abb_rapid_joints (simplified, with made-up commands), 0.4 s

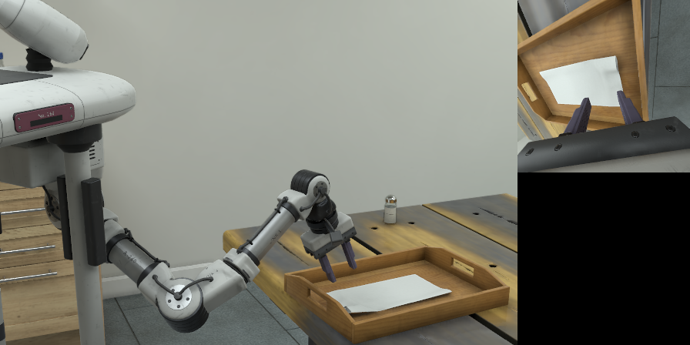R joints 101 62 -53 99 59 -104 -81, 548 -505 819, 34 -19 -92, -78 48 -39, 48. Torso joints 492. Camera -890 -1197 1472, 82 52 -26, 54 -84 0
MoveAbsJ [101.2,62.1,-53.2,99.2,58.7,-103.8,-81.0], v10, fine, tool0;
g_MoveTo 47.6;
Set_torso [492.2];

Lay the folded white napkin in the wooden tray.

MoveAbsJ [103.9,75.4,-57.1,97.1,71.8,-101.1,-75.7], v200, fine, tool0;
